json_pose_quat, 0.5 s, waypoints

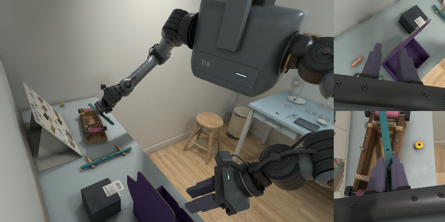R 188 -604 131, -6 -66 -75, -100 9 0, 13. L 446 150 349, 35 -61 -71, -86 -50 0, 30. Base. Camera 745 262 765, -69 -50 -52, -64 76 10
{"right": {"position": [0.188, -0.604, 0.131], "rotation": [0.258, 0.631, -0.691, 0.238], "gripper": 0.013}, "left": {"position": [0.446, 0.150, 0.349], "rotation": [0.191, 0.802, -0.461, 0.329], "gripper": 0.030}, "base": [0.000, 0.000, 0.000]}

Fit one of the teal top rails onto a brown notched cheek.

{"right": {"position": [0.175, -0.641, 0.124], "rotation": [0.291, 0.517, -0.781, 0.195], "gripper": 0.000}}
